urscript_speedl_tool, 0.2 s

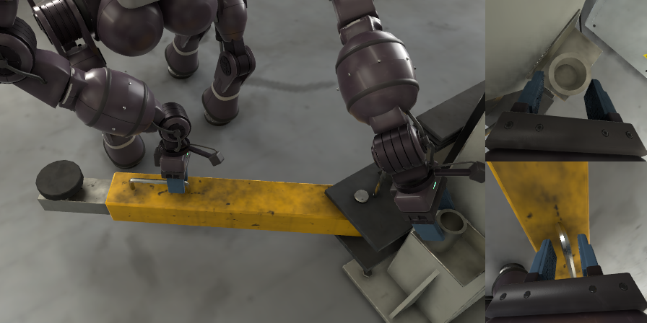R -156 893 621, -2 97 -24, -6 -24 -97, 35. L 352 706 411, 55 78 -30, -48 0 -88, 62. Camera 1109, 0 79 61, 100 0 0

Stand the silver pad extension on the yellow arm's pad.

speedl(in_tool([0.000, 0.000, 0.000, 0.00, 0.00, 0.00]), a=5) # right
rq_move(161) # right
speedl(in_tool([0.009, 0.000, 0.012, 0.07, -0.09, -0.08]), a=5) # left
rq_move(88) # left
